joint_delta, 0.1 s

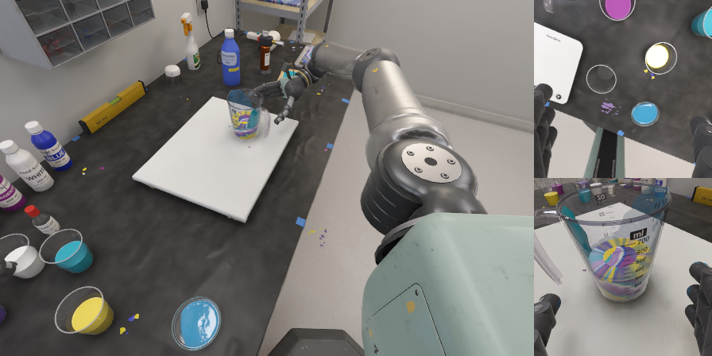R joints 86 102 -123 38 -35 95 120, 263 -775 106, 75 52 -41, 58 -82 0, 124, tips 0 -72 145, 23 71 147, 0 70 147, -23 70 146. L joints 139 -13 -128 61 -74 65 -114, 557 -57 324, 0 0 -100, 0 -100 0, 126, tips 0 76 145, 23 -74 147, 0 -74 147, -23 -74 147. Torso joints 646. Camera 274 -22 627, -3 -65 -76, -100 -2 5

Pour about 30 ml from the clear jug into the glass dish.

R513495460437580561566502t500496500i500503499m500503500r500504500 L500501500501500500500500
